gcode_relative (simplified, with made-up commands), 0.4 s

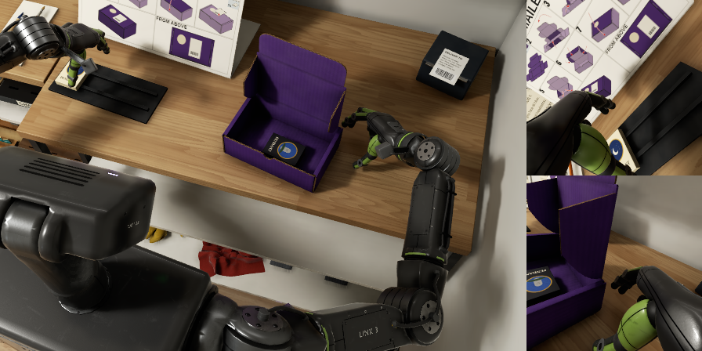R 580 -234 41, -7 50 -86, 85 48 21, 80, tips 15 0 124, 24 94 125, 6 94 125, -10 40 66, -22 39 60. L 532 382 82, 2 20 -98, -99 12 0, 96, tips 15 10 124, 24 -104 125, 6 -104 125, -10 -41 66, -21 -39 60. Base. Camera -109 -288 1068, 46 18 -87, 37 -93 1

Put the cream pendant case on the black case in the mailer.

T1 G91 G1 X0.1 Y0.7 Z0.1
T2 G91 G1 X5.7 Y46.8 Z-6.1 A0.3 B0.0 C5.9 S96.0
